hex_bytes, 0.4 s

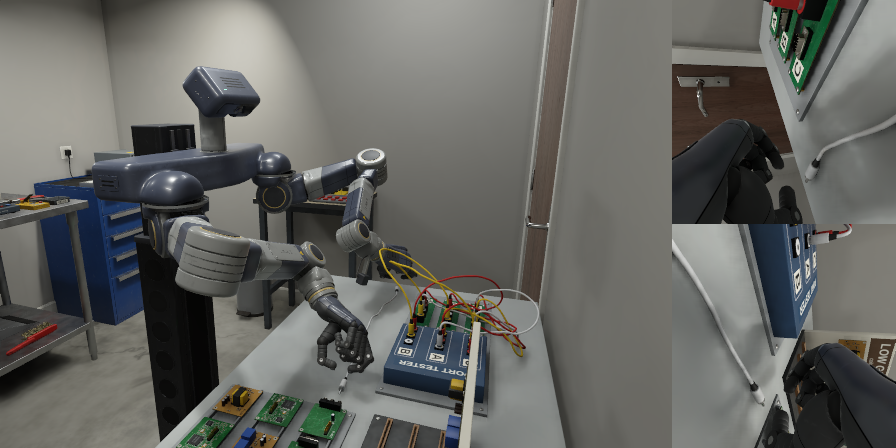R 7 472 709, -19 72 -67, 96 0 -27, 10, tips 17 29 106, 18 65 107, 7 44 75, -10 40 66, -22 39 60. L 173 471 1174, 9 72 69, -99 0 13, 10, tips 17 -30 106, 17 -65 108, 6 -44 75, -10 -40 66, -21 -39 60. Base. Camera 508, 0 26 97, 100 0 0

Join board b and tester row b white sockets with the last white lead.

80C7FE80A800800800E428008008008008008008008008008008008008008008008077FF80C800800800E54800800800800800800800800800800800800800800800800800800
